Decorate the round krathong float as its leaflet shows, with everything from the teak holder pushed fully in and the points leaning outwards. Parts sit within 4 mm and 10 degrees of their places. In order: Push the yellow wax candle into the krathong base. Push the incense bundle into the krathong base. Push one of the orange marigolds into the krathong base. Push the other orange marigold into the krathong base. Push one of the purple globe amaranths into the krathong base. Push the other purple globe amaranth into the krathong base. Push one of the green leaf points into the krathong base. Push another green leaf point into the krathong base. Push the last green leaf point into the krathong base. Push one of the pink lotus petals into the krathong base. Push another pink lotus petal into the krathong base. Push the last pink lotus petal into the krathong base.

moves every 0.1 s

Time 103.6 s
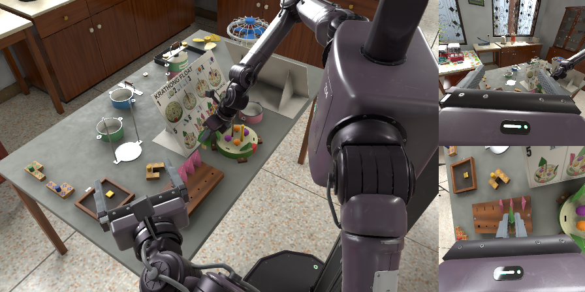C545 R487706472449586502552529580010e566601518 L462606346458507591591499542110e555642276

R537485538
R536487539
R535490541500500499500
R534493541
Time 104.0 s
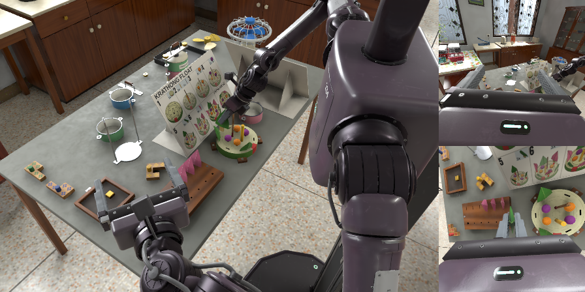C545 R501701488449586503552528580010e594597518 L462606346458507591591499542110e555642276

R533497542
R532501544e539494486
R531507544e529496489
R528514543e516498494
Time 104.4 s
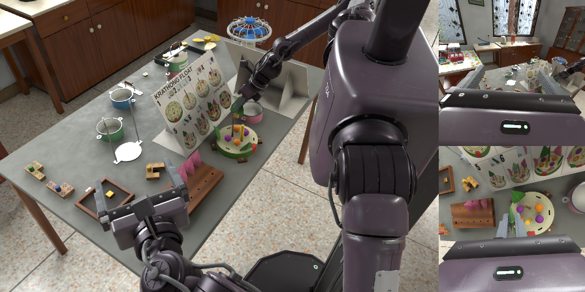C545 R517701509450586502552528580010e612594513 L462606346458507591591499542110e555642276

R525523541
R521531537501500500500e485497506
R515539529e467499513
R510543520e458506515
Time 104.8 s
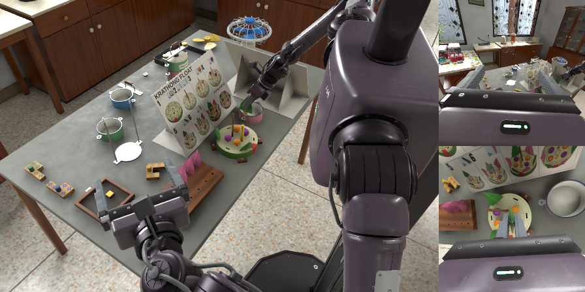C545 R526714525450587502552528581010e606594515 L462606346458507591591499542110e554642276

R506540511e459513512
R504535504
R503527501
R501520499
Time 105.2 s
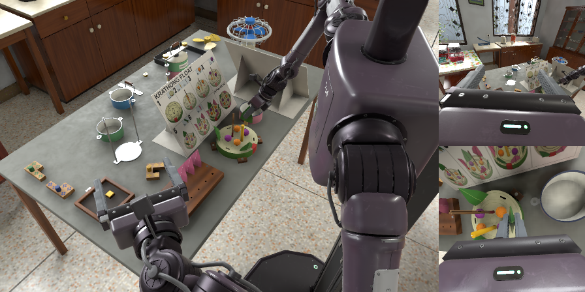C545 R528731529450587503552528581010e590600519 L462606346458507591591499542110e555642276

R501510499e491508499
R501503499e500504499
hold
hold
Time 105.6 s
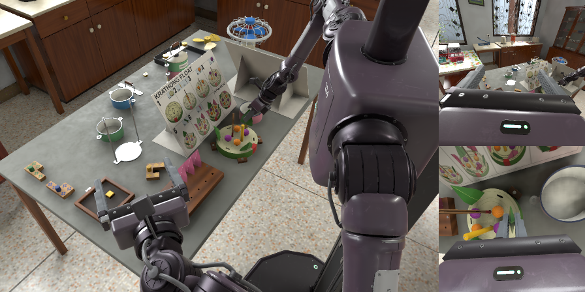C545 R528734529450587503553528581010e588602519 L462606346458507591591499542110e555642276

R500500499501500500500
R500502499501500499500
R501504499
R501505499
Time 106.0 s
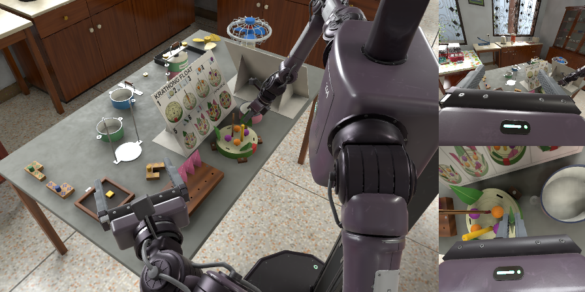C545 R528735528451587504553526581010e587603519 L462606346458507591591499542110e555642276

R501508499
R501513499
R500512501
R501509500
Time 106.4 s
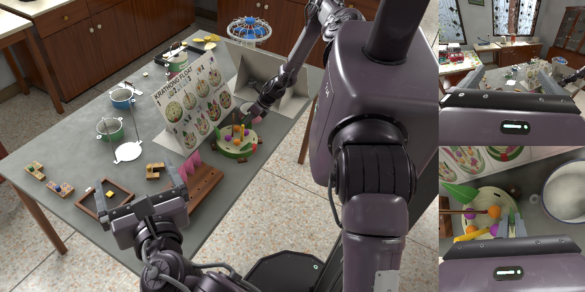C545 R528739528451587503553527581010e584606519 L462606346458507591591499542110e555642276

R502505500
hold
hold
hold
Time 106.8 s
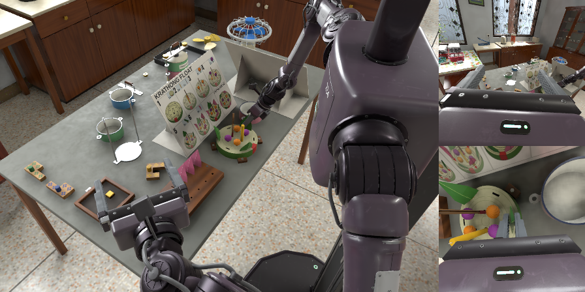C545 R528740528450587504553527581010e583607519 L462606346458507591591499542110e555642276

R501501500500500500515
hold
hold
hold
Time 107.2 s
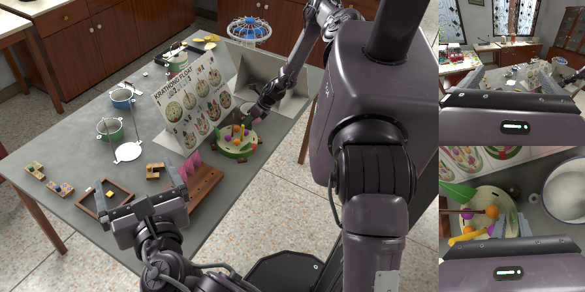C545 R528741528450587503553527581025e583608519 L462606346458507591591499542110e555642276

hold
hold
R503497499
R507490499
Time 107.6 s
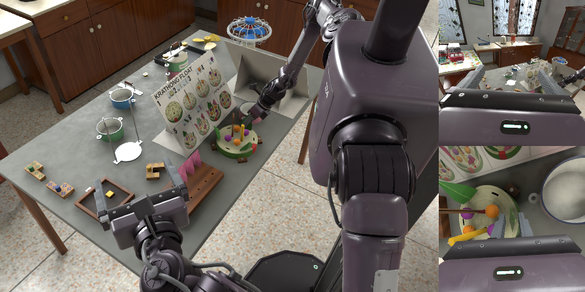C545 R529740528450587504553527581025e583607519 L462606346458507591591499542110e555642276

R511481498
R514474497
R515471494
R513475481
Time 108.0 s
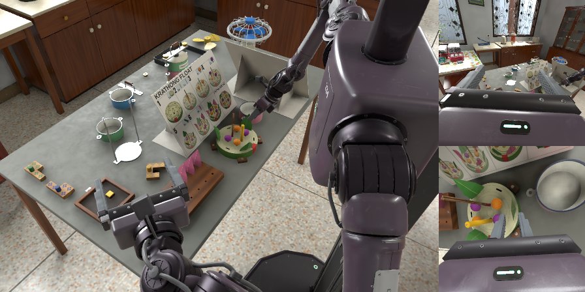C545 R534730527450587504553526581025e593598519 L462606346458507591591499542110e555642276

R508480467
R500486457499500500500
R493490451
R486493450
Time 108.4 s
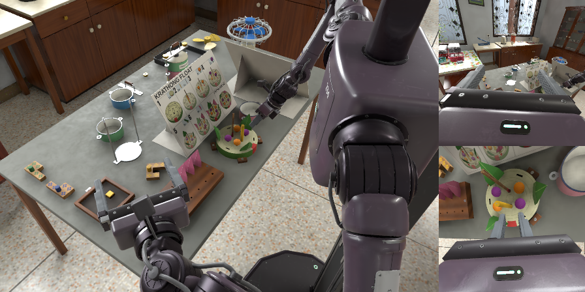C545 R533723507451587503553527580025e598594518 L462606346458507591591499542110e554642276

R481496452
R476498454
R472499457499500501500
R467500461
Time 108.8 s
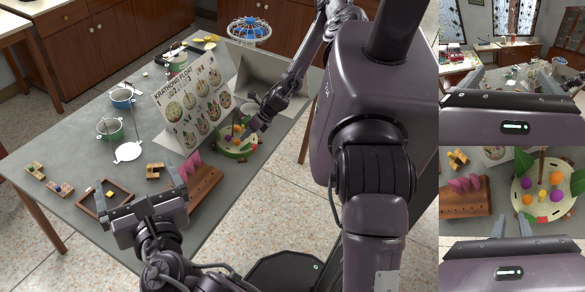C545 R521723487450587503553528580025e590600519 L462606346458507591591499542110e554642276

R463501464
R460502467
R458504472
R455505477500500501500
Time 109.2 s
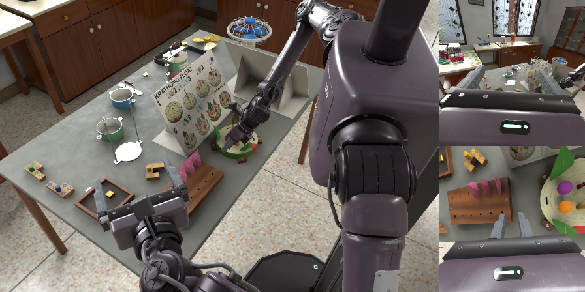C545 R502724474450586502552528580025e576610518 L462606346458507591591499542110e555642276

R454506480e459518490
R453509485
R453511489
R459516493499500500500
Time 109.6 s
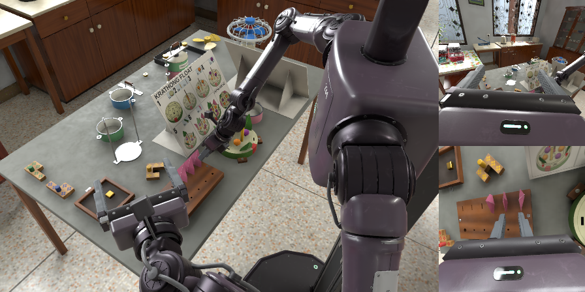C545 R481729467449586502552529580025e558619512 L462606346458507591591499542110e555642276

R465520497
R475523499
R483524500
R489520501
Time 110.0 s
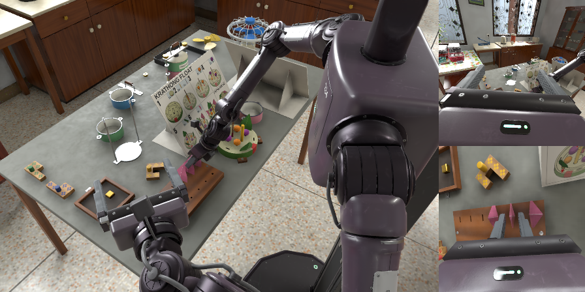C545 R470740467449586502552529580025e548626505 L462606346458507591591499542110e555642276

R493514501
R497507500
R499502500
hold
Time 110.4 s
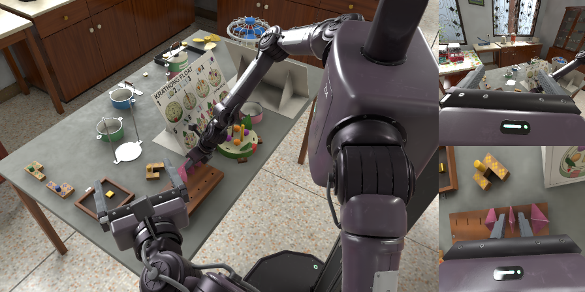C545 R469743467449586502552529580025e546629502 L462606346458507591591499542110e555642276

hold
R502499500500500500475
hold
hold
hold
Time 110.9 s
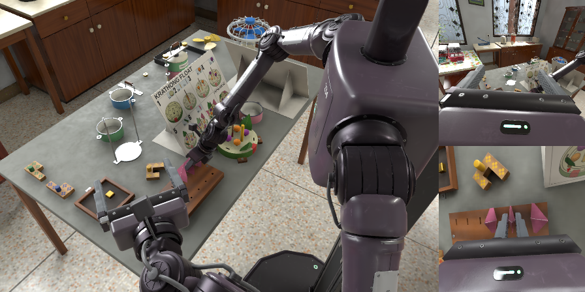C545 R469743467449586502552529580011e546629502 L462606346458507591591499542110e555642276

hold
hold
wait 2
R500487501
R502474501500501500500
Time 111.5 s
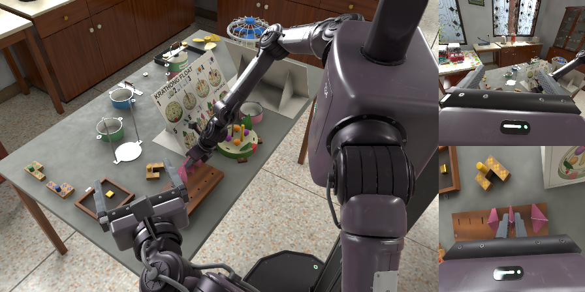C545 R469739467449586502552529580010e547628503 L462606346458507591591499542110e555642276

R511467503500506500500e509482514
R523466505500512500500
R534468509500514500500
R542471513500515500500
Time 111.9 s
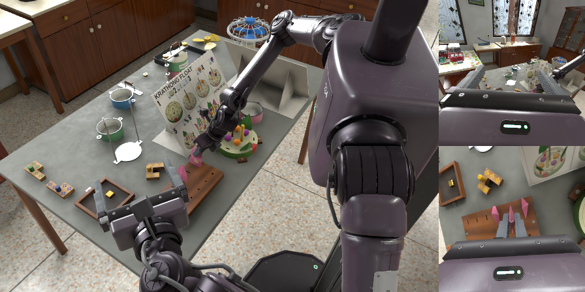C545 R480725470450586511565529570010e555620511 L462606346458507591591499542110e555642276

R546475517500515500500
R547478520501514500500
R547481523501514499500
R547483525500515499500
